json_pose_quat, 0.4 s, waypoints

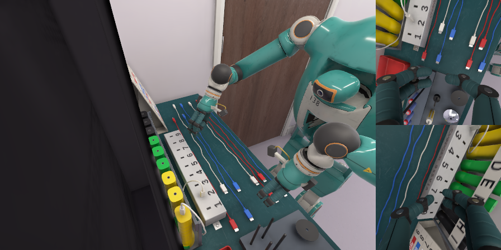R 535 -230 130, 52 9 -85, 77 38 51, 16, tips 0 -17 145, 12 16 146, -12 16 147. L 495 107 137, 23 -20 -95, -97 -15 -20, 22, tips 0 20 129, 12 -19 131, -12 -19 130. Base. Camera 808 253 633, -34 -68 -65, -88 47 -4
{"right": {"position": [0.535, -0.230, 0.130], "rotation": [0.199, 0.525, 0.806, 0.185], "gripper": 0.016, "thumb": [0.000, -0.017, 0.145], "index": [0.012, 0.016, 0.146], "middle": [-0.012, 0.016, 0.147]}, "left": {"position": [0.495, 0.107, 0.137], "rotation": [0.001, 0.744, -0.651, 0.152], "gripper": 0.022, "thumb": [0.000, 0.020, 0.129], "index": [0.012, -0.019, 0.131], "middle": [-0.012, -0.019, 0.130]}, "base": [0.000, 0.000, 0.000]}

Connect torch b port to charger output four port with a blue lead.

{"right": {"position": [0.495, -0.373, 0.106], "rotation": [0.104, 0.660, 0.735, 0.114], "middle": [-0.012, 0.016, 0.146]}, "left": {"position": [0.513, 0.082, 0.096], "rotation": [-0.001, 0.699, -0.713, 0.063], "middle": [-0.012, -0.019, 0.131]}}
